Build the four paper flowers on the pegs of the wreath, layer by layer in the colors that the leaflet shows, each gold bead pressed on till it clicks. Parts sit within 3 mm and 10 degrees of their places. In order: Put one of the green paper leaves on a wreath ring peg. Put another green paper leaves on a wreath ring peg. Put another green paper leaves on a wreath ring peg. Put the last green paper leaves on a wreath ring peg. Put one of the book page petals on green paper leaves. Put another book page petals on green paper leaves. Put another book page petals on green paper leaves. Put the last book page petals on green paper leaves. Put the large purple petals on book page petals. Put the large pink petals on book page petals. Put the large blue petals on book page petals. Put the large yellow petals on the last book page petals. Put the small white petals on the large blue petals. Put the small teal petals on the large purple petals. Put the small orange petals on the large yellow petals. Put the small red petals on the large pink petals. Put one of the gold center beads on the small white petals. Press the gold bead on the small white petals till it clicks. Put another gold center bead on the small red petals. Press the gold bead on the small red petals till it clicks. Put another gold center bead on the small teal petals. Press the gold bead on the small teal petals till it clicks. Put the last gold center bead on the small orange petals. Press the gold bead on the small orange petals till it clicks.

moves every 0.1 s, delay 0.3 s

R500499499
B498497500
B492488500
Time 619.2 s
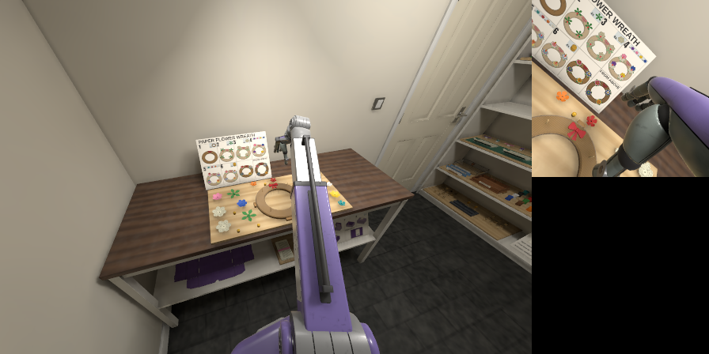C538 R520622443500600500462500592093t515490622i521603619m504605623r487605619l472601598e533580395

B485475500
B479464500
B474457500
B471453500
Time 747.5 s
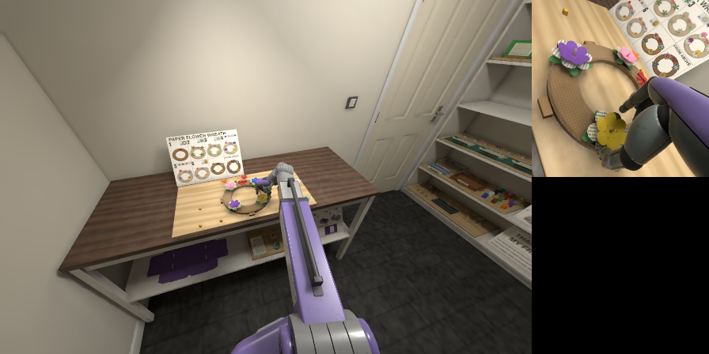C539 R493667418499600498423501564030t515514622i515581623m506536587r492531578l482532570e519618380

R536498528501503500500t500497500i500499500m500500501
R541505532501503500500t500498501i500499500m500501501
R542507533501504499500i500497500
R542507533501504499500t500503500
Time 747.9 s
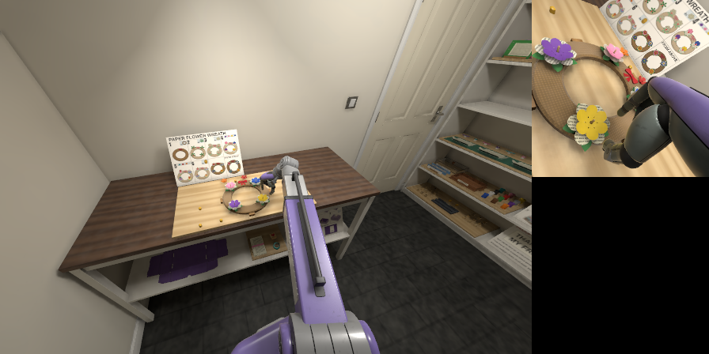C539 R503663426499600498425500566026t515516622i515577623m506536586r492532578l482532570e527615387

R543507533501504499500t500501500i500498500
R543507533501504499500t501515497i501485498m500499498r500499497l501499498
R542507533501504499500t500501500i499500500m500499500r500499499l501500500
R541506533501504499500t499500500i499504500
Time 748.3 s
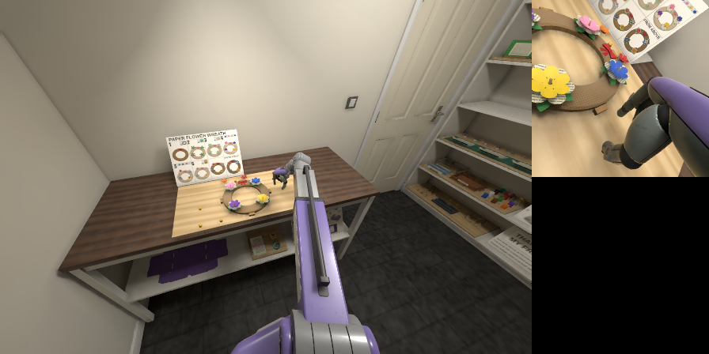C539 R520666440499600499429500570023t515518622i516574623m506537587r492532578l482533570e541618399

R542506533501504500500t499495501m500500501
R539506530501504500500l500500501
R533505526501503499500i500501500
R525503519
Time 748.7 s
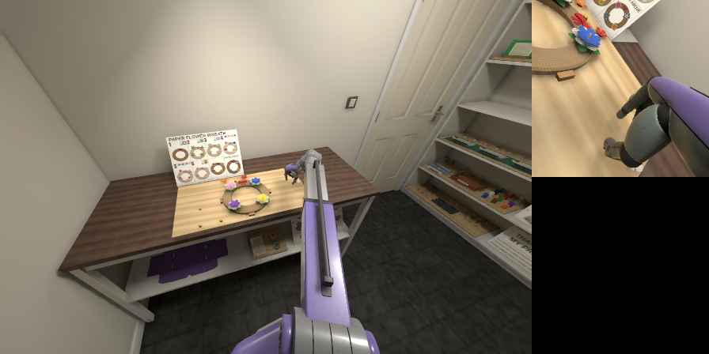C539 R537669454499600499433500574019t515521622i515573623m506536587r492531578l482532570e555620411

R517502513501502499500
R509501506
R504500502
hold
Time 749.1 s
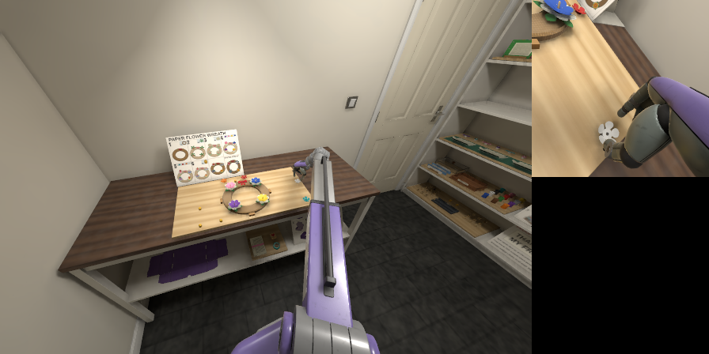C539 R548671462500600500435500576020t515520622i515574623m506536587r492531578l482532570e563622419

hold
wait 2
R499504499
R499510499
R499513499
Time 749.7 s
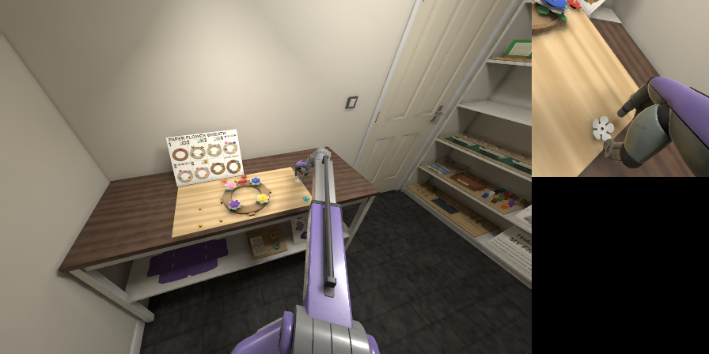C539 R549672463500600500436500577020t515520622i515574623m506536587r492531578l482532570e564622420

R500512499
R500509499
R500506499
R500503499
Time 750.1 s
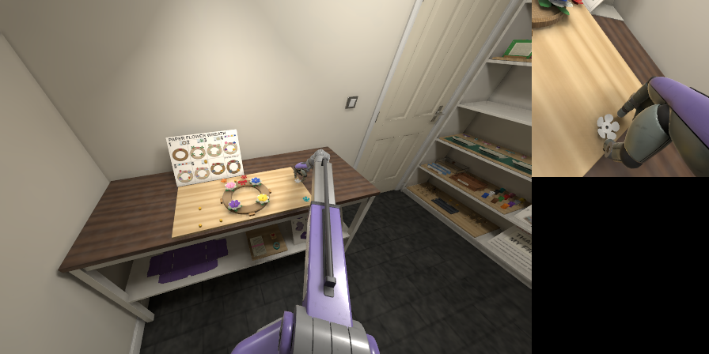C539 R549677463500600500436500576020t515520622i515574623m506536587r492531578l482532570e564626419

hold
hold
Rt500502500i500498500
Rt500505500i500495500
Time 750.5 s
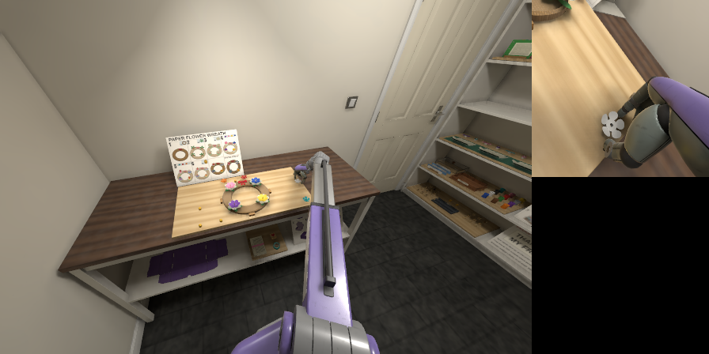C539 R549679463500600500436500577020t515520622i515574623m506536587r492531578l482532570e564628419

Ri500495500
Rt500505500i500495500
Rt500504500i500494500
Rt500504500i501494499
Rt500501500i500498500
Rm500500498r500500498l501500499
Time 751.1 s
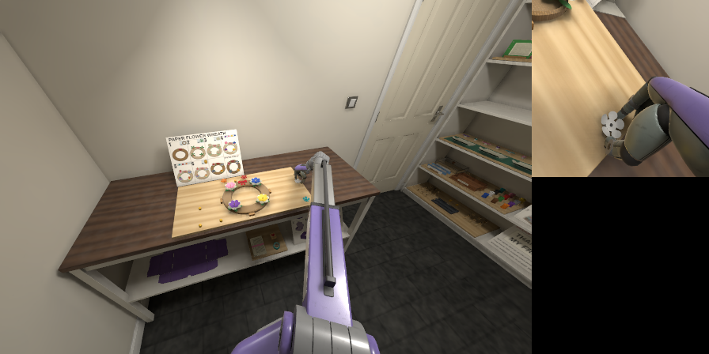C539 R549679463500600500436500577013t515524622i515569623m506536587r492531578l482532570e564628419

hold
Rm500499498
Rr500499498l500500499
Rm500499499
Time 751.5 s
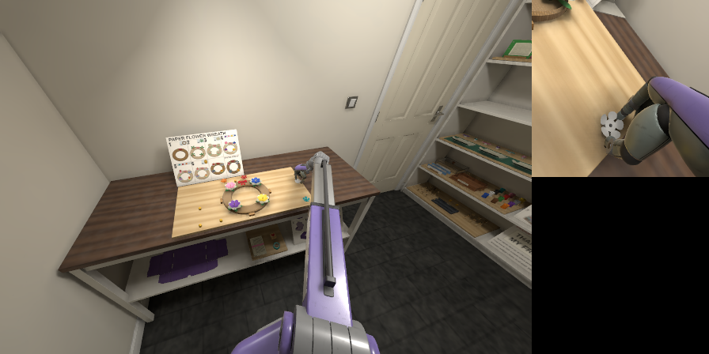C539 R549678463500600500436500577012t515524622i515568623m506536586r492531577l482532570e564628420

hold
Rl501500500
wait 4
R500494500
R498488499
R492479498500501500500t500502499
R484475497500503500500
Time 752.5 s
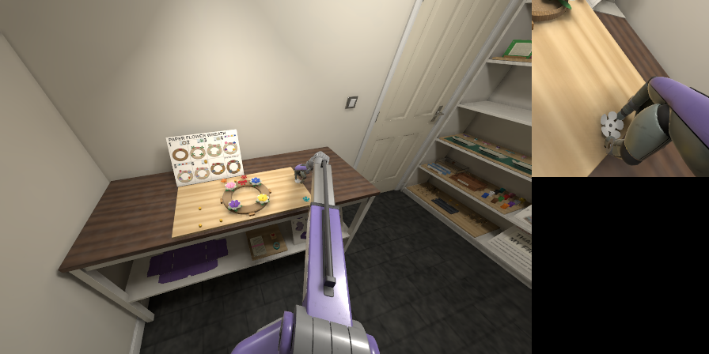C539 R549678463500600500436500577012t515524622i515568623m506535584r492530576l482532568e564627420

R471478495500506500500
R459484493500508500500
R451487492500509500500
R450488493500509500500
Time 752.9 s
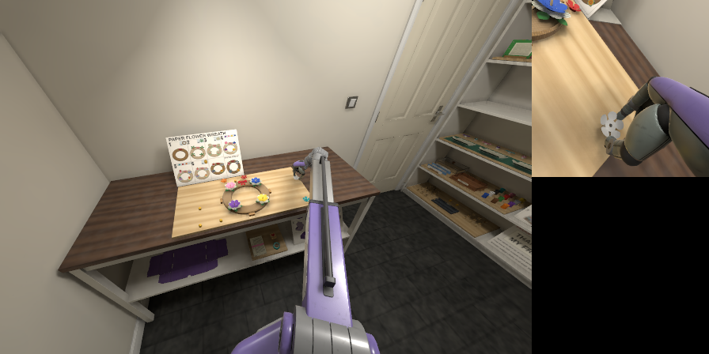C539 R543670462500600500439500579012t515525622i515568623m506535584r492530576l482532568e557620418

R449488493500510501500
R450488492501510501500
R450488492501509500500
R450488492500509500500
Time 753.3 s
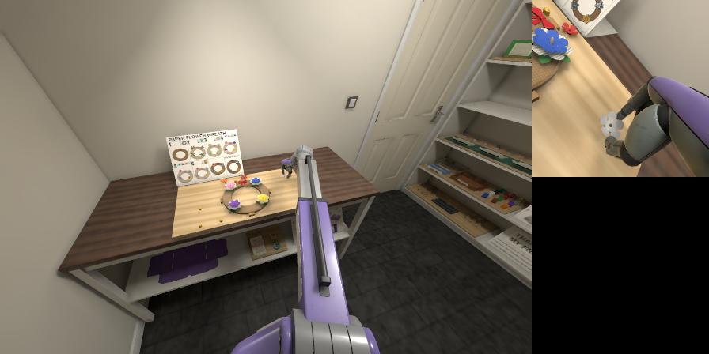C539 R522665460500600500450500587012t515525622i515568623m506535584r492530576l482532568e538616412

R451489493500509500500
R452489493500509500500
R458490493500508500500
R464491494500507501500
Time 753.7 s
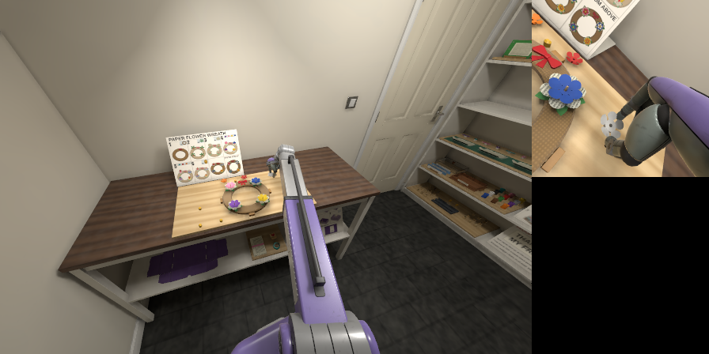C539 R502660457500600500462500593012t515525622i515568623m506535584r492530576l482532568e518612407

R474493496500505501500
R483495497500503500500
hold
hold
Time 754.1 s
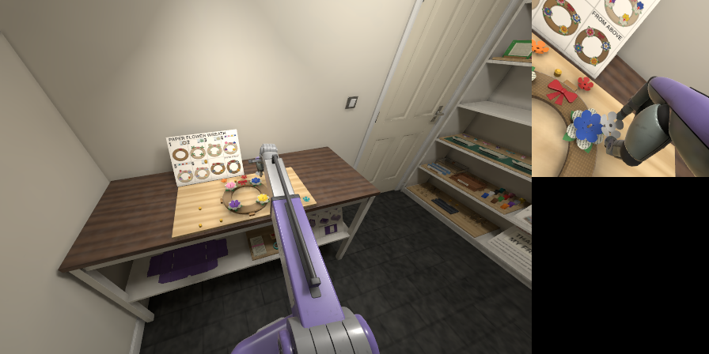C539 R487657455500600500472500596012t515525622i515568623m506535584r492530576l482532568e503610405

R501499499
R500499499
hold
R501502499
R502507500500501501500
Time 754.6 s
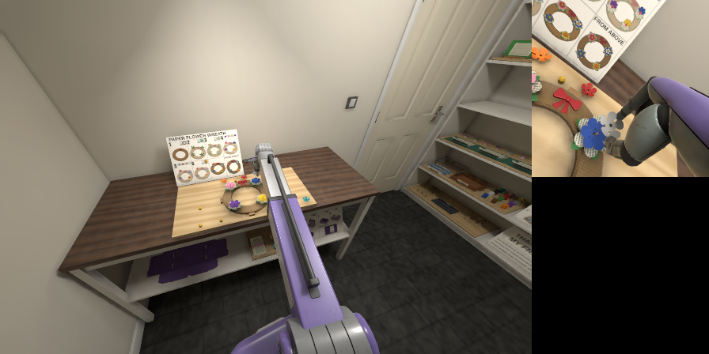C539 R485657454500600500473500596012t515525622i515568623m506535584r492530576l482532568e501609404

R502512500500501502500
R501517500
R501517499500500501500
R501513499
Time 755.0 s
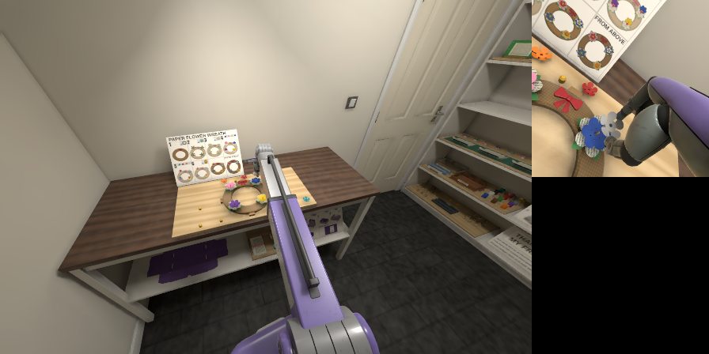C539 R485659455499600500474500596012t515525622i515568623m506535584r492530576l482532568e501612404

R501507499
R501504499
R501504499
R501503499
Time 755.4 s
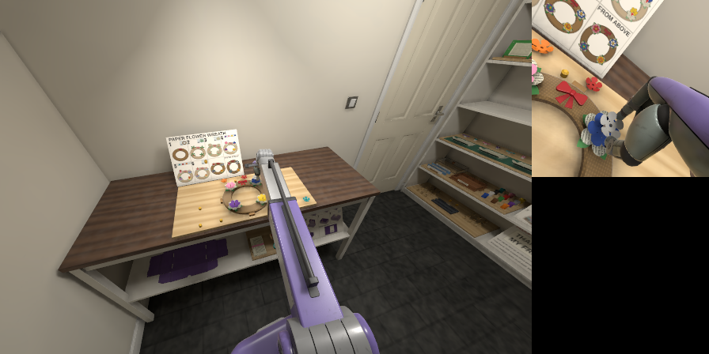C539 R485665455498600500474500596012t515525622i515568623m506535584r492530576l482532568e502617404

R501502499
hold
hold
hold
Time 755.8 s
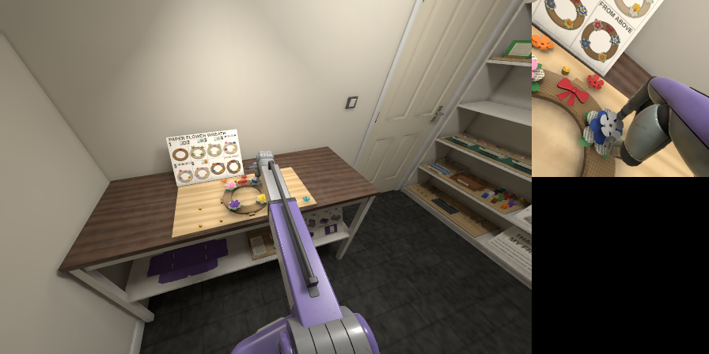C539 R485667455498600500474500596012t515525622i515568623m506535584r492530576l482532568e502618404

R500500500t500501500i500499500
R500501500t499500500i500501500
Rt500499500
R501500499t500499500i500501500
Rt501498500i500501500
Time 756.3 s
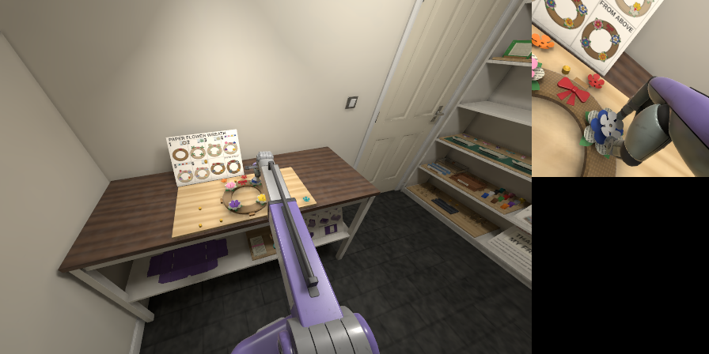C539 R485668455498600500474500596012t515524622i515568623m506535584r492530576l482532568e501619404

Rt500498500i500502500
Rt500495500i500507500m500501501r500500501l500500501
Rt500497500i500506500m500501502l500500502
Rt500499500i500504500r500501502
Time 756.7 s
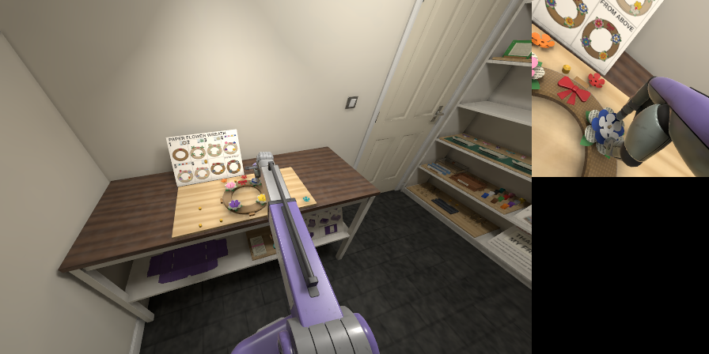C539 R485668455498600500474500596015t515523622i515569623m506535584r492530576l482532568e502619404

Rl500501502
R501494499m500500501
R502489499r499500500
R508484496500502500500
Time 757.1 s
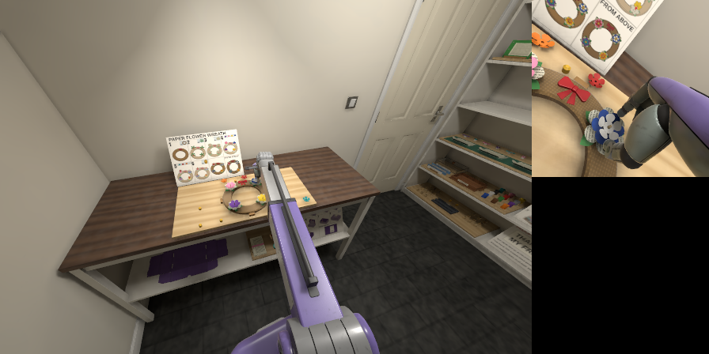C539 R485668455498600500474500596020t515520622i515575623m506536586r492531578l482532570e502619404

R517483492500504500500
R530489486500507500500
R540498481500510500500
R545505478500512500500
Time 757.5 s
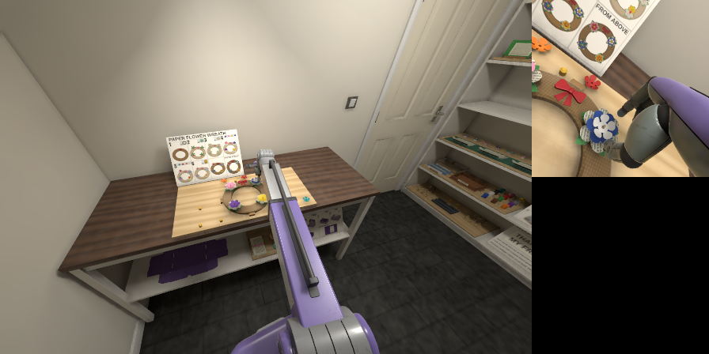C539 R488663453498600500476500597020t515520622i515575623m506536587r491531578l482532570e504614402

R547507478500513499500
R547507478499512499500
R547507478499512499500
R547506478500512499500
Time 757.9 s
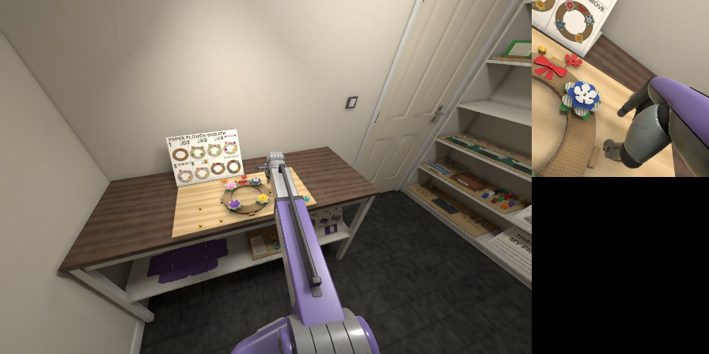C539 R505664445498600500492499600020t515520622i515575623m506536587r491531578l481532570e515615393

R547506478500512499500
R546507479500512499500
R547507479499512499500
R547507479499512499500
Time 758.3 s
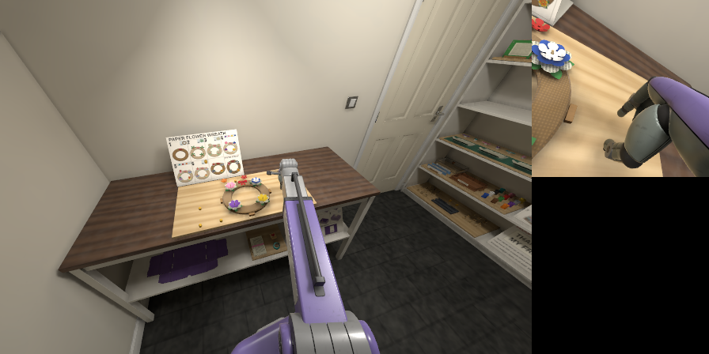C539 R524666436498600500509500600020t515520622i515575623m506536587r491531578l481532570e527618383

R547507478500512499500
R541506480500511499500
R535505483500510499500
R527504488500507499500
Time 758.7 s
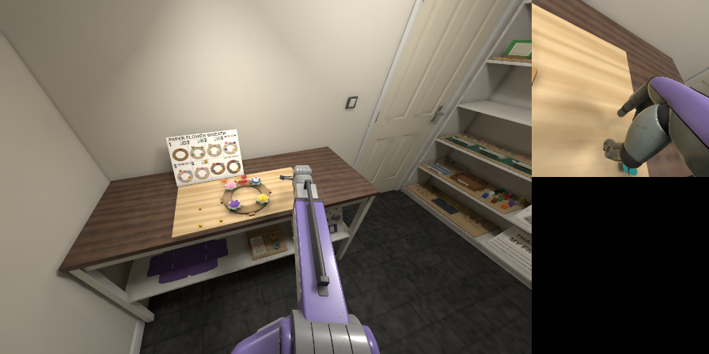C539 R543670428499600500525500597020t515520622i515575623m506536587r491531578l481532570e538621375

R518502492500505499500
R509501496
R504500498
hold
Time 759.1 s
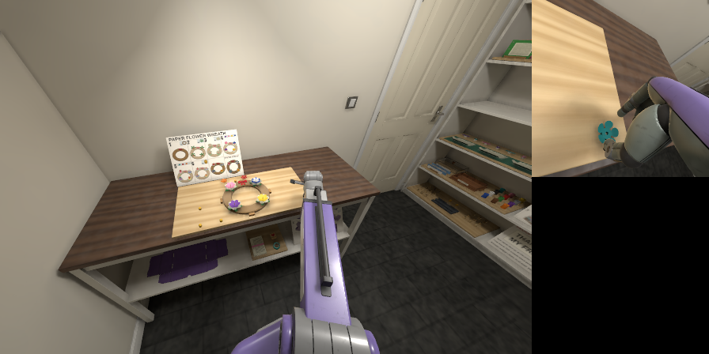C539 R558668424499600501535499594020t515520622i515575623m506536587r491531578l481532570e548619372

hold
hold
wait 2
R500500500
hold
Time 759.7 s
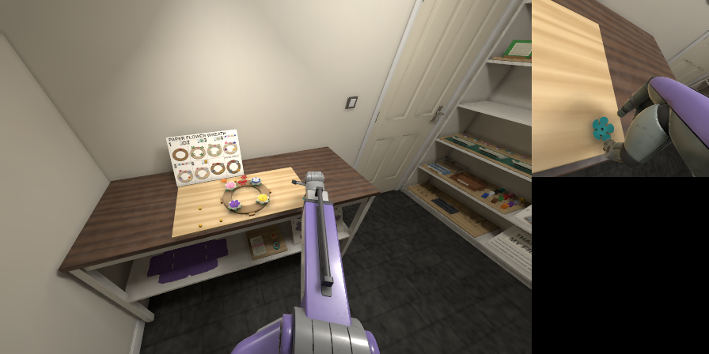C539 R556672422500600501536500593020t515520622i515575623m506536587r491531578l481532570e545622370

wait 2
R500505500
R500511499
R500514499
R500512499
R500509500
R500507500
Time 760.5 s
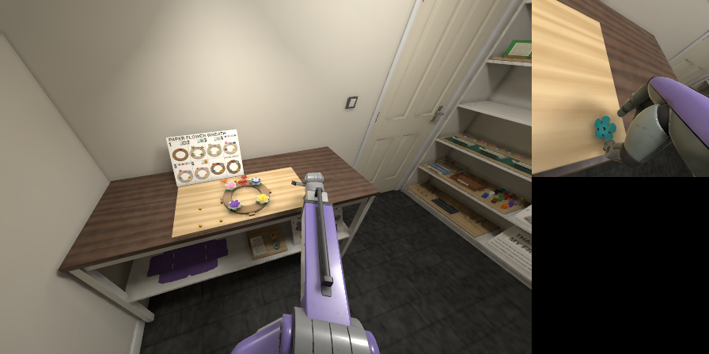C539 R559671424500600500536500593020t515520622i515575623m506536587r491531578l481532570e548622371

hold
hold
hold
Rt500503500i500494500
